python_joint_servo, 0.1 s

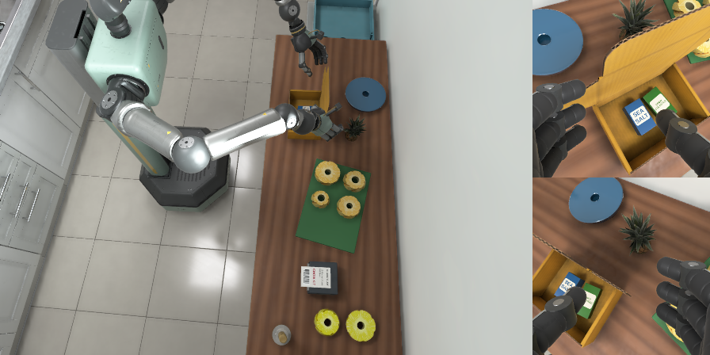R joints 114 39 -114 78 -41 21 -161, 752 -169 261, 45 47 -76, 58 -80 -15, 62, tips 0 -40 145, 23 39 146, 0 39 146, -23 39 146. L joints 110 38 -108 92 -44 4 -151, 708 96 229, 48 -43 -76, -55 -83 11, 62, tips 0 40 145, 23 -39 146, 0 -39 147, -23 -39 147. Torso joints 677. Base. Camera 574 -806 1333, -3 36 -93, 100 5 -1
right.servo_j([1.985, 0.681, -1.990, 1.369, -0.724, 0.362, -2.804])
right.gripper.move(0.062)
right.move_thumb(0.000, -0.040, 0.145)
right.move_index(0.023, 0.039, 0.146)
right.move_middle(0.000, 0.039, 0.146)
right.move_ring(-0.023, 0.039, 0.146)
left.servo_j([1.917, 0.659, -1.887, 1.614, -0.773, 0.071, -2.642])
left.gripper.move(0.062)
left.move_thumb(0.000, 0.040, 0.145)
left.move_index(0.023, -0.039, 0.146)
left.move_middle(0.000, -0.039, 0.147)
left.move_ring(-0.023, -0.039, 0.147)
torso.move(0.677)
base.move(0.000, 0.000, 0.000)

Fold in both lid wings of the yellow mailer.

right.servo_j([1.954, 0.642, -1.979, 1.331, -0.671, 0.394, -2.853])
right.move_thumb(0.000, -0.041, 0.145)
right.move_index(0.023, 0.039, 0.147)
right.move_middle(0.000, 0.039, 0.147)
right.move_ring(-0.023, 0.039, 0.147)
left.servo_j([1.906, 0.664, -1.886, 1.457, -0.720, 0.272, -2.821])
base.move(0.000, 0.000, 0.001)
